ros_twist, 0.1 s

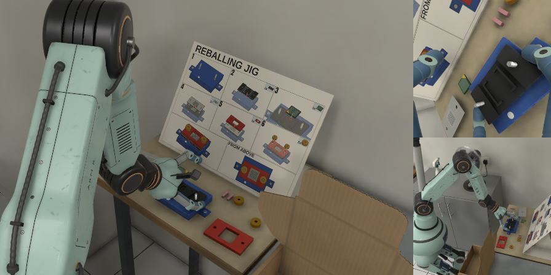R 538 13 852, 72 -29 -64, -59 23 -77, 108, tips 0 -61 147, 58 28 147, -56 26 147. Camera -254 -265 1608, 77 23 -59, 31 -95 4

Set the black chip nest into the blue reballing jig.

twist: {linear: {x: -0.002, y: 0.009, z: 0.014}, angular: {x: 0.00, y: 0.00, z: 0.00}}
gripper: {position: 0.116}
thumb: {thumb_x: 0.000, thumb_y: 0.000, thumb_z: 0.000}
index: {index_x: -0.001, index_y: 0.017, index_z: -0.004}
middle: {middle_x: -0.016, middle_y: -0.007, middle_z: -0.003}
